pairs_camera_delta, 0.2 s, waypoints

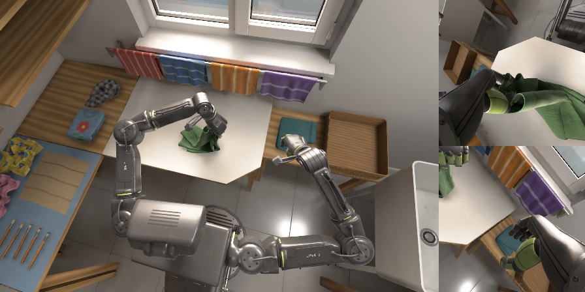R 276 24 896, 6 38 92, -10 -92 38, 50, tips 15 14 124, 21 79 125, 4 79 125, -12 80 122, -27 82 109. L -29 -75 1026, -17 5 98, -77 -63 -10, 0, tips 24 -61 113, 21 -73 125, 5 -38 121, -13 -52 122, -27 -53 109. Base. Camera 1887, -7 -39 -92

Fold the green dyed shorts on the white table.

R: position x=+0 y=+0 z=+0 grip=-1 thumb thumb_x=+0 thumb_y=+0 thumb_z=+0 index index_x=+0 index_y=+1 index_z=+0 middle middle_x=-1 middle_y=+1 middle_z=+0 ring ring_x=+0 ring_y=+0 ring_z=+0 little little_x=+0 little_y=+0 little_z=+0 | L: position x=+23 y=+13 z=+16 rotation rx=+0.4 ry=-2.5 rz=-1.9 thumb thumb_x=-3 thumb_y=-12 thumb_z=-8 index index_x=-1 index_y=+16 index_z=-5 middle middle_x=+1 middle_y=+4 middle_z=-3 little little_x=+0 little_y=+0 little_z=+0 | base forward=+0 left=+0 turn_left=+0.0
